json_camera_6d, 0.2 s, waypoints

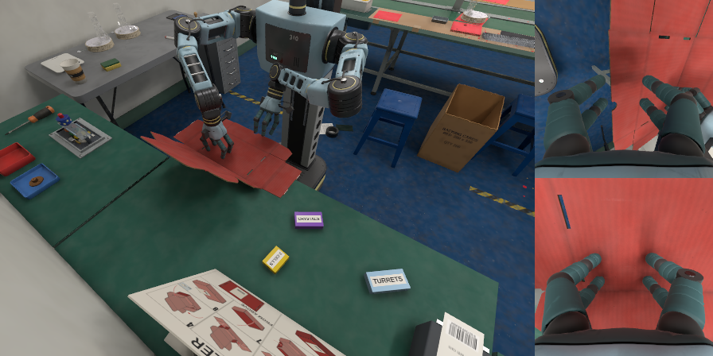R -189 -111 953, 0 63 78, 83 43 -35, 57, tips 19 -37 131, 19 36 131, -19 36 131, -19 -37 131. L -14 -191 992, -30 88 38, -47 21 -86, 47, tips 18 32 131, 19 -32 131, -19 -32 131, -19 32 131. Base. Camera 1489, -1 -63 -78
{"right": {"position": [-0.189, -0.111, 0.953], "rotation": [0.560, -0.645, 0.520, 0.828, 0.435, -0.353], "gripper": 0.057, "thumb": [0.019, -0.037, 0.131], "index": [0.019, 0.036, 0.131], "middle": [-0.019, 0.036, 0.131], "ring": [-0.019, -0.037, 0.131]}, "left": {"position": [-0.014, -0.191, 0.992], "rotation": [0.831, 0.432, -0.350, -0.471, 0.211, -0.857], "gripper": 0.047, "thumb": [0.018, 0.032, 0.131], "index": [0.019, -0.032, 0.131], "middle": [-0.019, -0.032, 0.131], "ring": [-0.019, 0.032, 0.131]}, "base": [0.000, 0.000, 0.000]}

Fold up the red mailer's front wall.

{"right": {"position": [-0.189, -0.105, 0.963], "rotation": [0.558, -0.648, 0.519, 0.830, 0.433, -0.351], "gripper": 0.059, "thumb": [0.019, -0.038, 0.131], "index": [0.019, 0.039, 0.132], "middle": [-0.019, 0.039, 0.132], "ring": [-0.019, -0.037, 0.131]}, "left": {"position": [-0.016, -0.189, 0.991], "rotation": [0.831, 0.432, -0.351, -0.472, 0.213, -0.856], "gripper": 0.047, "thumb": [0.019, 0.032, 0.131], "index": [0.019, -0.031, 0.131], "middle": [-0.019, -0.031, 0.131], "ring": [-0.019, 0.032, 0.131]}, "base": [0.000, 0.000, 0.000]}
